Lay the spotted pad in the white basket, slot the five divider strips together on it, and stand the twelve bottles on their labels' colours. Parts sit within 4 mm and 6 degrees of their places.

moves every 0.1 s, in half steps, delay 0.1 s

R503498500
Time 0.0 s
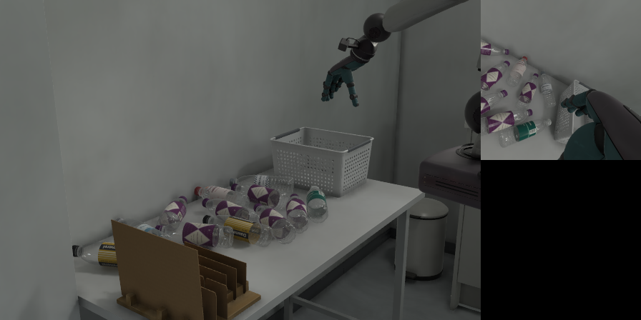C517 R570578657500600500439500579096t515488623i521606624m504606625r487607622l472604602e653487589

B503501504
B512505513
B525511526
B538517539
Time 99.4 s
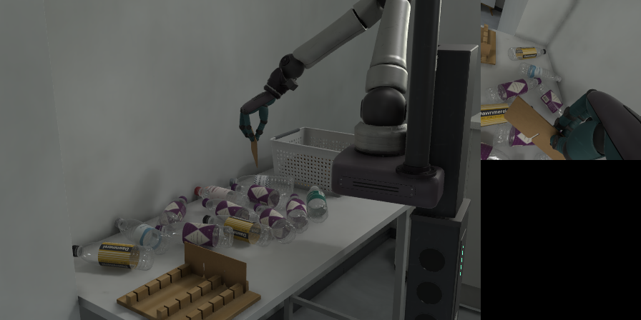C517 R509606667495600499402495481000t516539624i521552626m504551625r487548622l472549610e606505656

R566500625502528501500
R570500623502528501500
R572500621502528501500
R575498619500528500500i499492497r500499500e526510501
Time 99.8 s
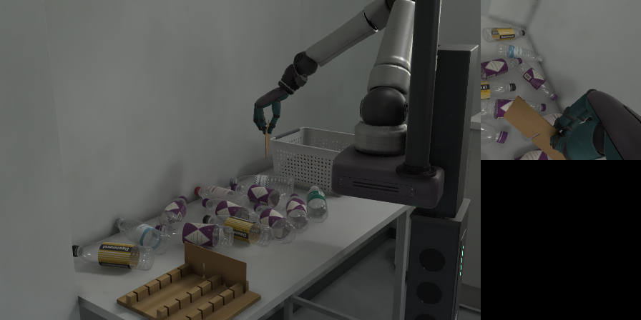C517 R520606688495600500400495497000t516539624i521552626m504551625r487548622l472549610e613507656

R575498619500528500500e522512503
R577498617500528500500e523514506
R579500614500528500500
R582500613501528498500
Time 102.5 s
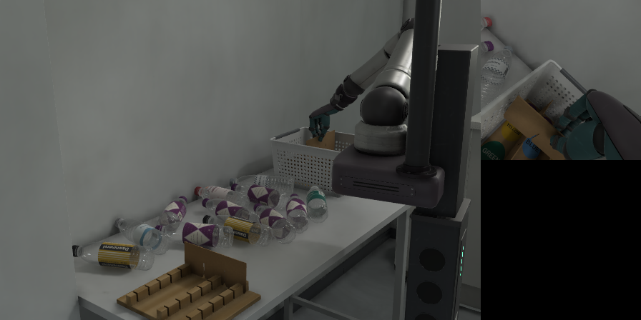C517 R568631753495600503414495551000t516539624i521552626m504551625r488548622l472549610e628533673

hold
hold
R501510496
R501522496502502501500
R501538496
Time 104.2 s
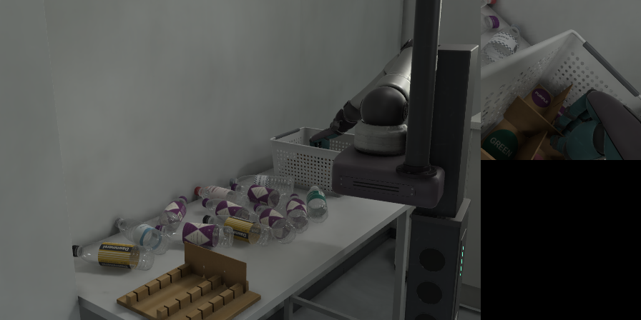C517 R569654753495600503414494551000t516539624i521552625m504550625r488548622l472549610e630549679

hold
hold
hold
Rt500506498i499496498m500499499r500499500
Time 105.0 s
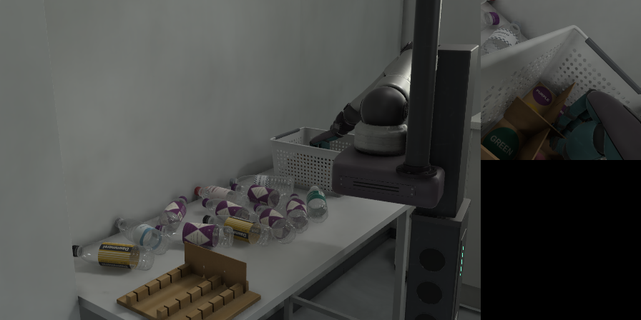C517 R569655753495600503414494551001t516537624i521553626m504551625r488549622l472550610e630551680

Ri500510500m500510501r500514501l500513500
Rt500497500i500506500r500509500
Ri500500499r500502499l500506500
hold
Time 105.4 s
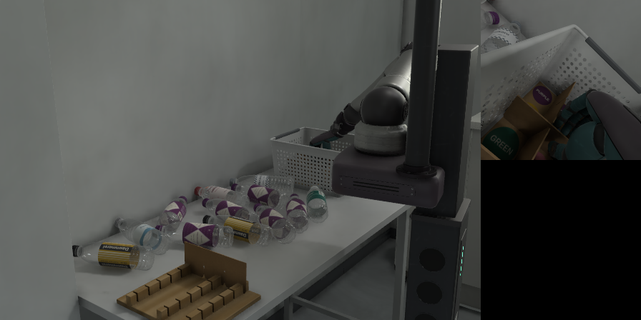C517 R569656753495600503415494552017t515530624i521563626m504561625r487563622l472563610e630551680

hold
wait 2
R501486498t500499500i500501500m500501500r500501500l500501500
R501464498
R501436498t500498500i500502500m500502500r500502500l500502500
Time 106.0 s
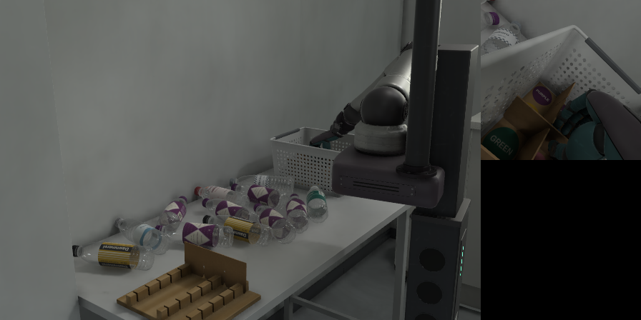C517 R569655753495600503415494552017t515531624i521563625m504562626r487563621l472565610e630551680

R500412497
R499390494
R499372494
R490364486500498500500
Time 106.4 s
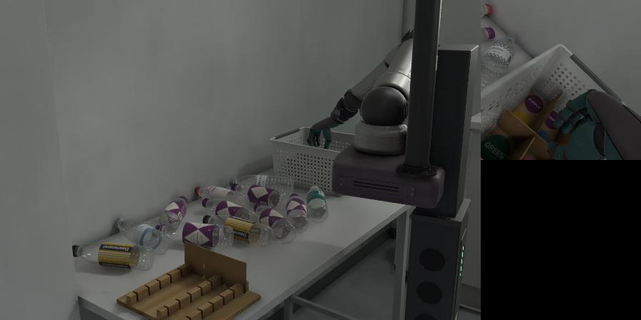C517 R569640753495600504415494552020t515529624i521564625m504564626r487565621l472566610e630542676

R473368469500492500500
R449392444500486500500
R424428420500478500500
R410462402498474499500
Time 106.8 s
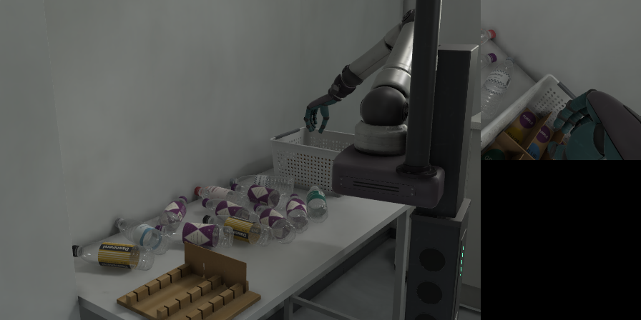C517 R564620748495600504412494547020t515529624i521564625m504564626r487565621l472566610e627527669

R404484393498470499500
R403494388498470499500
R404498386500470500500
R406498383500470500500
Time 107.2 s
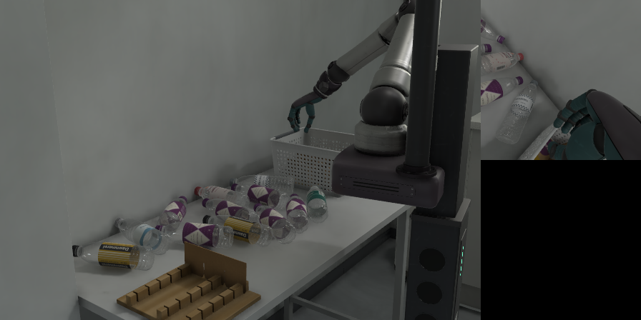C517 R548617731495600502406495532020t515529624i521564625m504564626r487565621l472567610e624520665

R409498382500470500500
R411498379500470500500
R414500379500470500500
R418500377500468500500
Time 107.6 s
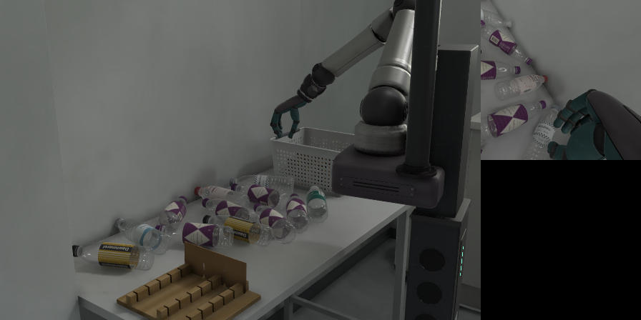C517 R533617712495600502401495516020t515529624i521564625m504564626r487565621l472567610e619516664

R421500376498468499500
R423498373498468499500
R426498372498470499500
R430498370500470500500
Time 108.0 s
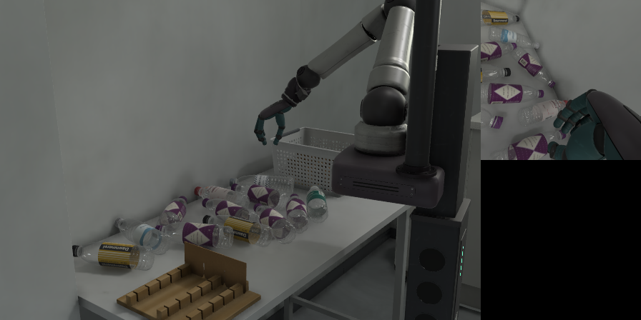C517 R520617691496600500400496498020t515529624i521564625m504564626r487565621l472567610e613513664

R434498368500468500500
R437498368500468500500
R439498364500468500500
R442500364500470500500
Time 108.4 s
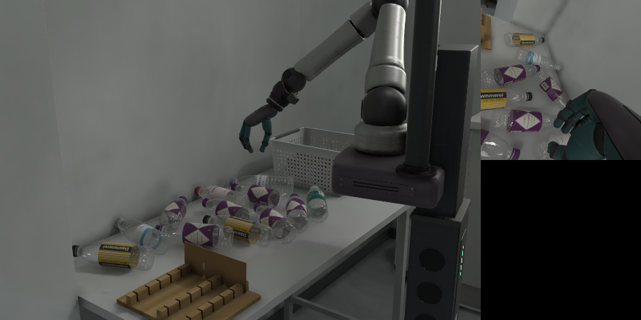C517 R508617669496600500402496480020t515529624i521564625m504564626r487565621l472567610e604511664

R446500362500470500500
R448498361500470500500
R452498359500468500500
R457498360500468500500
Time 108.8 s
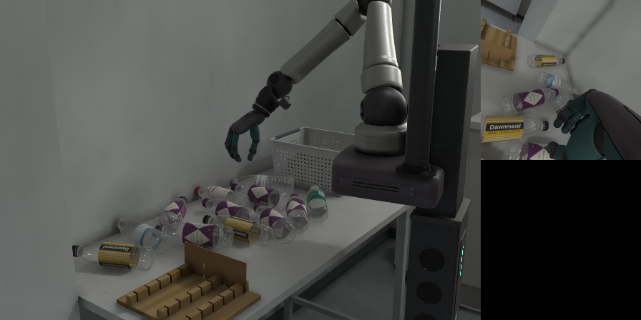C517 R499617647497600500407497463020t515529624i521564625m504564626r487565621l472567610e593508663

R461500358498468499500
R463498357500470500500
R466498357499470502500
R469498356499470502500
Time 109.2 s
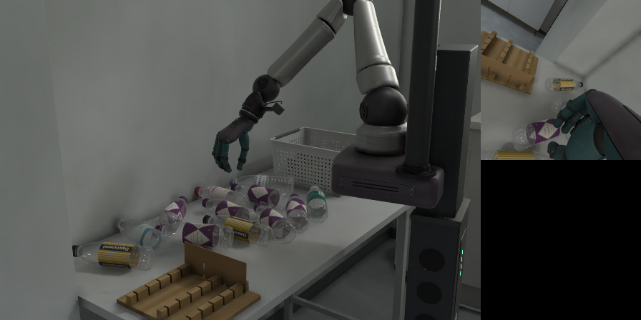C517 R492617623497600499415497447020t515529624i521564625m504564626r487565621l472567610e579507660

R472498356500470500500
R475498355500470500500
R480498354500470500500
R483500354500470500500
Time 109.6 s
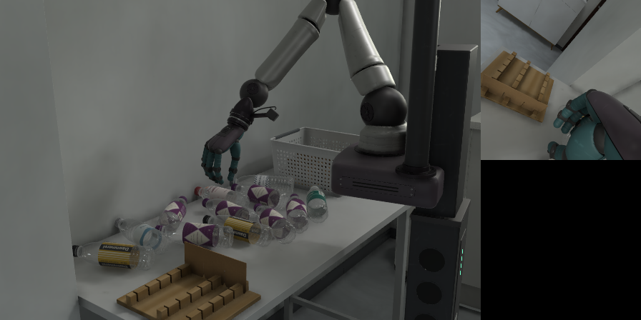C517 R487617599498600499426497433020t515529624i521564625m504564626r487565621l472567610e564505653

R485502355500470500500
R487516359500472500500
R490540368500474500500
R494574393499478502500
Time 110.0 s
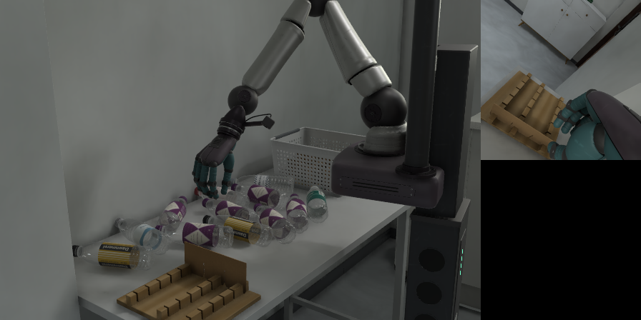C517 R484618575498600499438498421020t515529624i521564625m504564626r487565621l472567610e550506643

R497606424
R500618458499492502500
R503610482
R503582495
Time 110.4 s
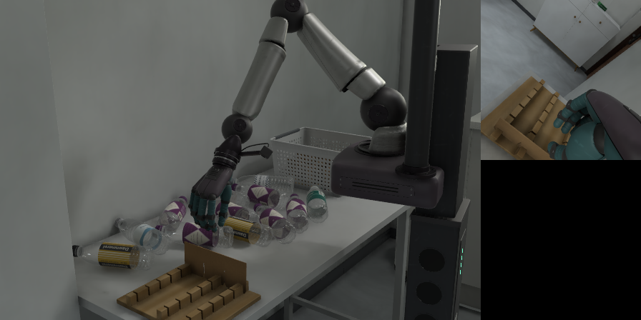C517 R482635563499600498445498416020t515529624i521564625m504564626r487565621l472567610e532515635

R504546501
hold
R503502502500500500500
hold
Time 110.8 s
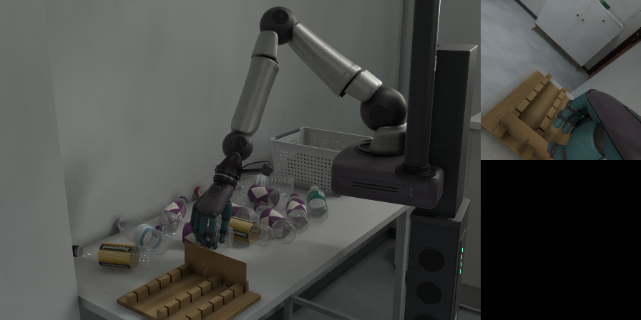C517 R483643562498600498445497416020t515529624i521564625m504564626r487565621l472567610e525523635

R502498501
R502502501
R503520502
R503542502
R503556502
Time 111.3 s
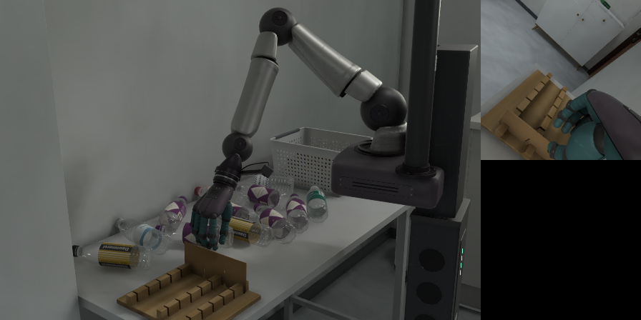C517 R483645563499600498445498416020t515529624i521564625m504564626r487565621l472567610e524524635

R501556498
R501538498
hold
R502506501
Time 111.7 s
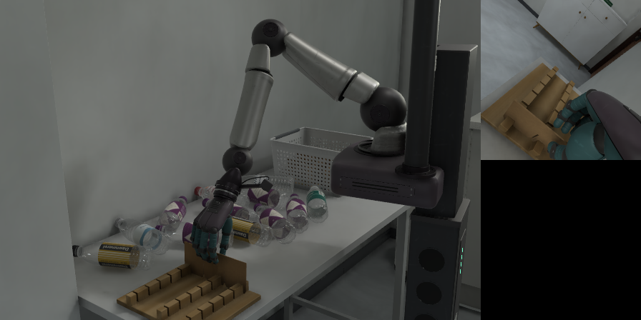C517 R483653562499600498446498416020t515529624i521564625m504564626r487565621l472567610e519531635

Rt500505500i500496500m500494500r500495500l501494500
hold
Rt500505500i500496500m500494499r500495500l500494500
Rt500505500i500496500m500494499r500495500l500494499
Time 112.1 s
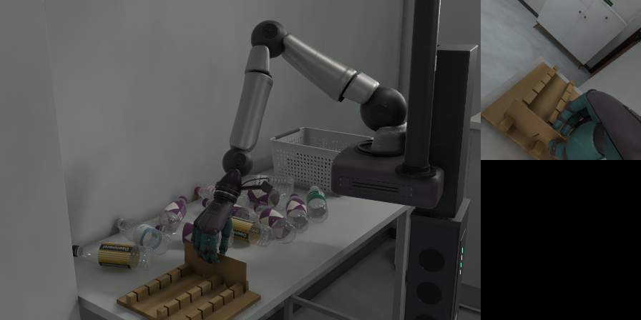C517 R482654563499600498445498416012t515533624i521561625m504559626r487561621l473561610e519532635

Rt500504500i500496500m500494500r500495500l500494500
Rt499504500i500496500r500495500l500494500
Rt499505500i500495500m500496500r500495500
Rt500505500i500495500r500495500
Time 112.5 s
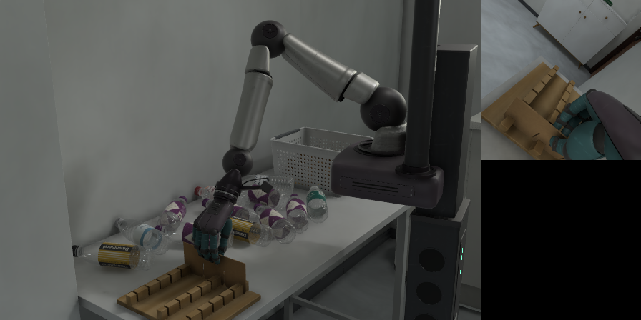C517 R482654563499600498445498416002t515538625i521556625m504553626r487555622l472554610e519532635

Rt500502500i500495500m500499500
Rt500504498i500499499m501498499r500495500l500496500
R502494501t501507497i500498498
R502476501
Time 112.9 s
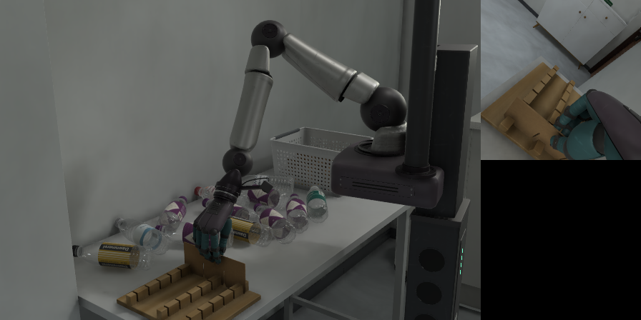C517 R482654563499600498445498416000t515539625i521554626m504552626r487550622l472551610e519532635

R503454500t501508498m500497499
R504430501t500507498r501497499
R504414501
R502396501
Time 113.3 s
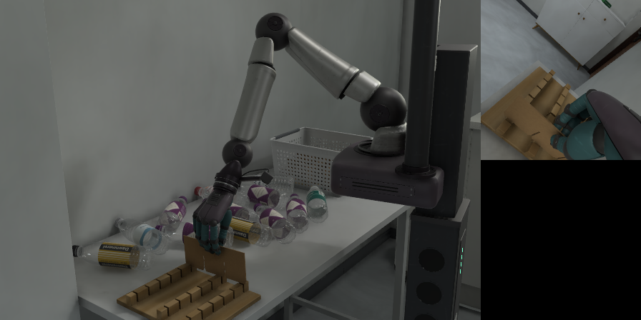C517 R483646563498600498445498416000t515540624i521554625m504552626r487549622l472549610e522527635

R502384501
R503390502i499496499
R504408501
R503442500
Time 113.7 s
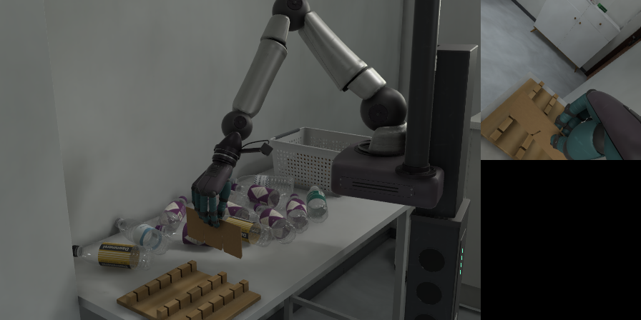C517 R483628563498600498445497416000t515540624i521555625m504551626r488548622l472549610e533514635

R502470501
hold
hold
hold
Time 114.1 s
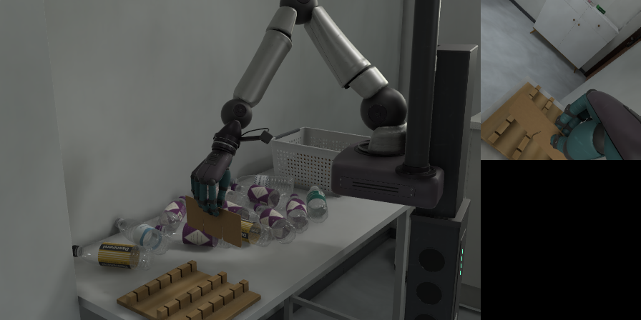C517 R482623563499600498445498416000t515540624i521555625m504551626r488547622l472549610e538510635

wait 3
R503500502
hold
hold
R504468505t500511497i500494499m500497499
R506438512500502500500t500512496i500493498m500496498e549466500
R508408537500506500500t500512496e581450510
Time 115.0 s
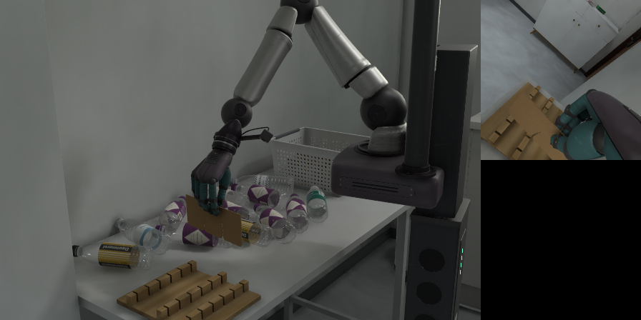C517 R483621563499600498445498416000t515540624i521555626m504551626r488548622l472549610e538510635

R512404567500512500500
R513424600500518500500
R518452625500524500500
R518478637500526500500
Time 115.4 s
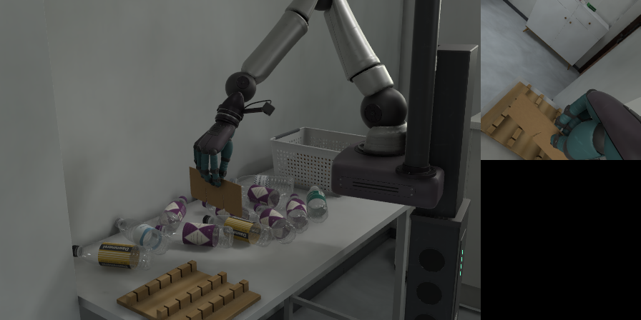C517 R484607574498600498439497420000t515540625i521554626m503551625r488548622l472549610e553502638

R521492644500528500500
R523498645500528500500
R525500645500528500500
R528498644500528500500
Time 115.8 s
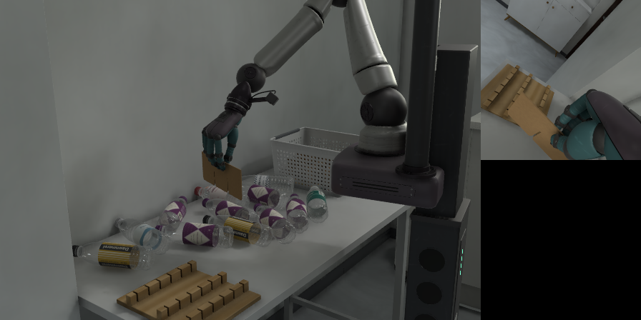C517 R487606598498600498428497431000t515540625i521554626m503551625r488548622l472549610e568500647

R531498644503528500500
R532498642503528500500
R534500643503528500500
R535500642500528500500
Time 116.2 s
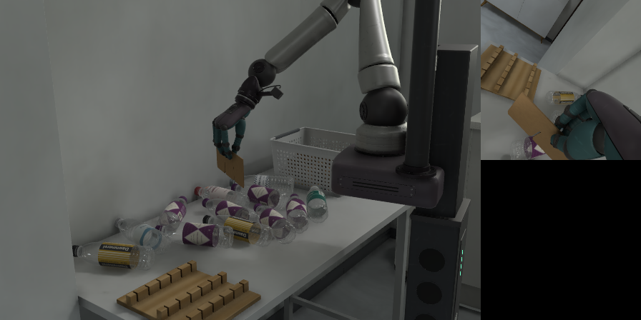C517 R492606622498600499417498444000t515540625i521554626m503551625r488548622l472549610e581501652

R538500641500528500500
R542498639500528500500
R544498639503528500500
R544498639503528500500
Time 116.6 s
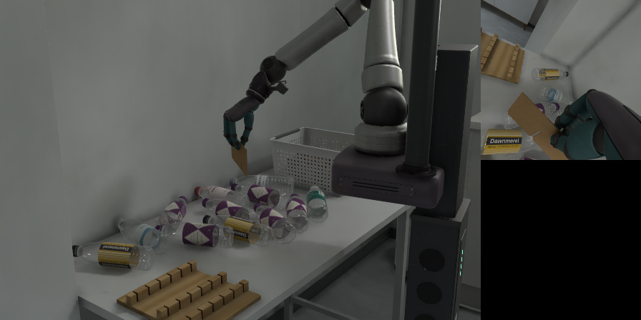C517 R498606646497600499409497458000t515540625i521554626m503551625r488548622l472549610e593503656

R547500638503528500500
R548500637501528498500
R553500637501528498500
R554498636500528500500
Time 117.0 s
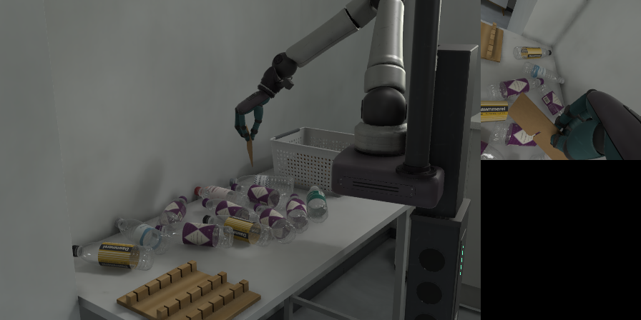C517 R505606669498600501404498473000t515540625i521554626m503551625r488548622l472549610e601505657

R557498635502530501500e529512508
R558498633502528501500
R559500632503528500500
R562500631501528498500
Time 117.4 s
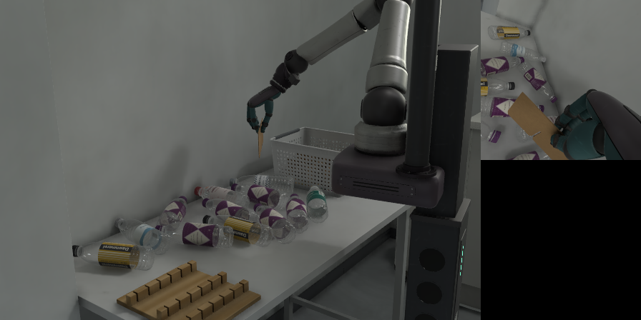C517 R514606691497600501401498489000t515540625i521554626m503551625r488548622l472549610e606507659

R565500631501528498500
R566498629501528498500
R569498629502528501500
R571498625502528501500
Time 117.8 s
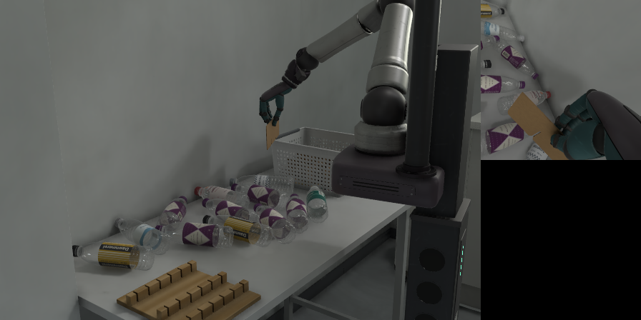C517 R525606713498600502400498505000t515540625i521554626m503551625r488548622l472549610e610510662

R574498625503530500500
R575498623501528498500
R575498623501528498500
R576500622501528498500
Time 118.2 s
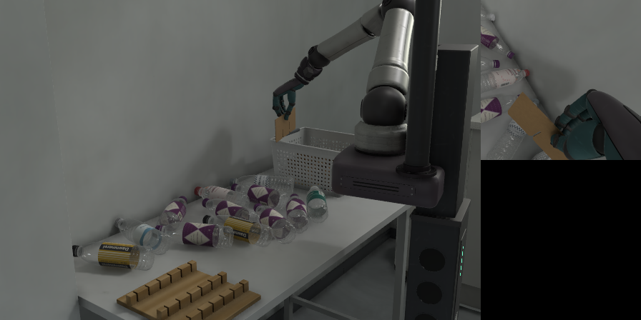C517 R537606735499600502402498521000t515540625i521554626m503551625r488548622l472549610e612515666

R578504618501528498500
R576516612501526498500
R570532603502524501500
R556554581502520501500
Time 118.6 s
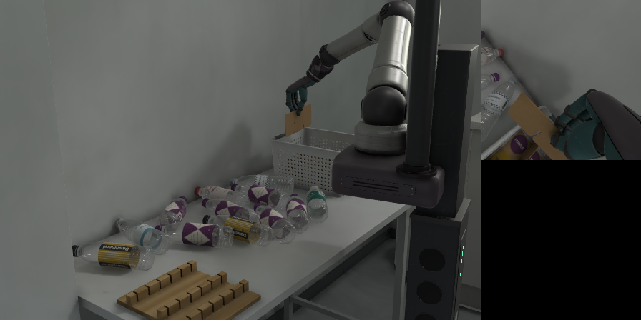C517 R550607755500600502407499536000t515540625i521554626m503551625r488548622l472549610e612522672

R541570556503514500500
R523580530501508498500
R511586515
R504586505
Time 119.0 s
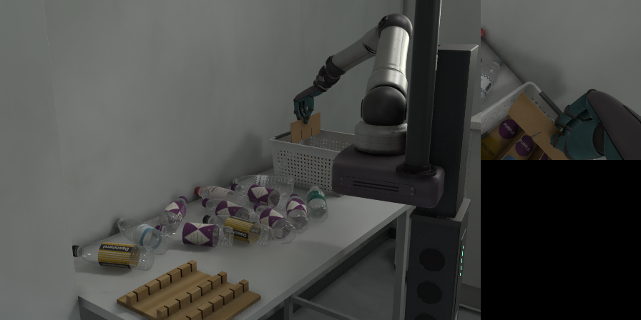C517 R556619764500600503410499544000t515540625i521554626m503551625r488548622l472549610e613531678

R503578500
R502552497
R502526497t499512496m501497499
hold
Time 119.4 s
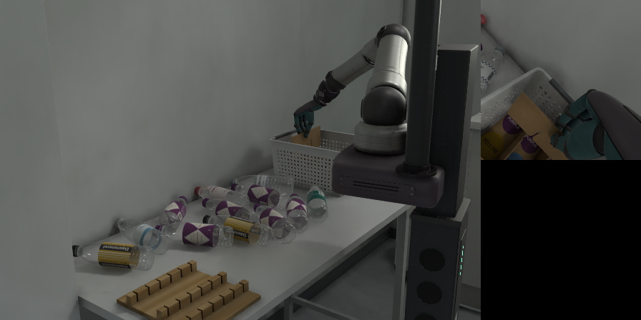C517 R556631765500600503410499544000t515540625i521554626m504551625r488548622l472549610e613538682

hold
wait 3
R498496496
hold
hold
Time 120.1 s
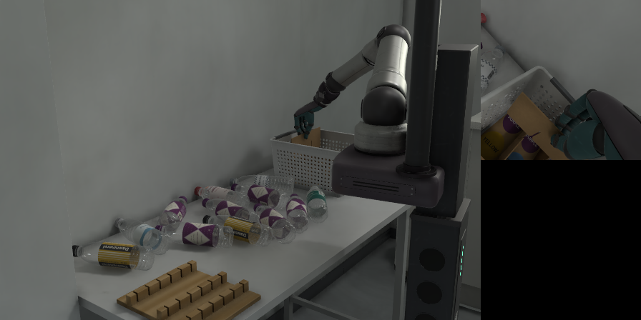C517 R556631765500600503410499544000t515540625i521554626m504551626r488548622l472549610e613539682

hold
R501498496
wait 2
R499508494502502504500
R497520493501502506500
R499536492501502506500
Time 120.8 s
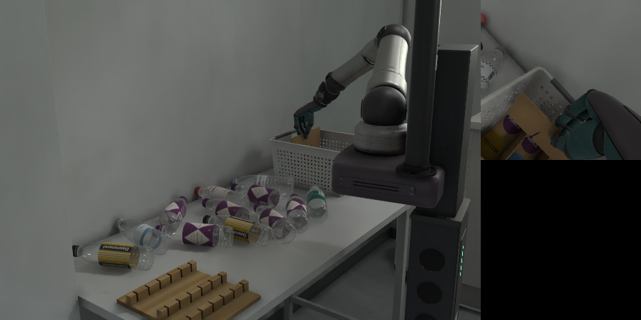C517 R556631765500600503410498544000t515540625i521554626m504551626r488548622l472549610e613539682

R499544494
R500550497500502503500
R500550497
R500548497
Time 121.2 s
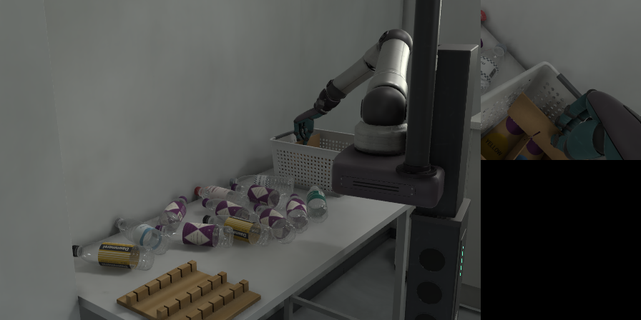C517 R556638764497600503411496545000t515540625i521554626m504551626r488548622l472549610e615543684

R500544497
R500542497
R501542498
R501542498
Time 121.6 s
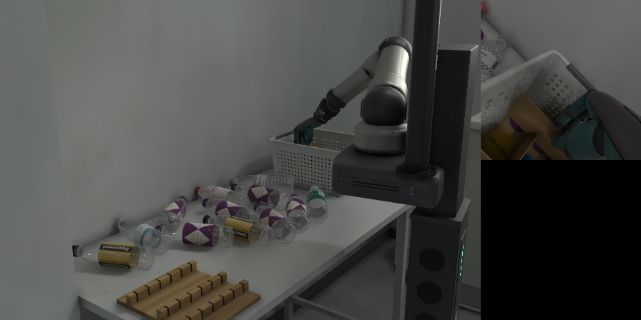C517 R556646764497600503411496545000t515540625i521554626m504551626r488548622l472549610e616549685

R501540498
R501534498
R501528498
R501518498
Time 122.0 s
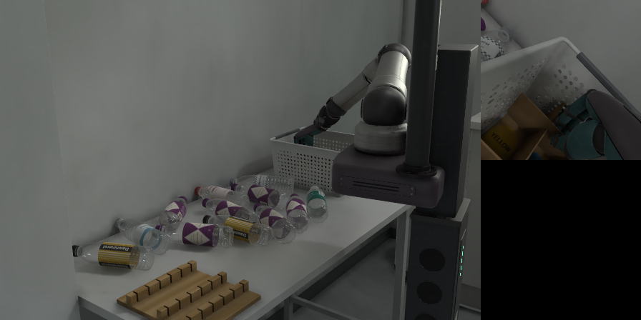C517 R556653764497600503411496545000t515540625i521554626m504551626r488548622l472549610e616554687

hold
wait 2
Rt500506498i500496499m500498499
Rt500499500i500499500m500499500r500499500
Rt500498500i500502500m500502500r500502500l500502500
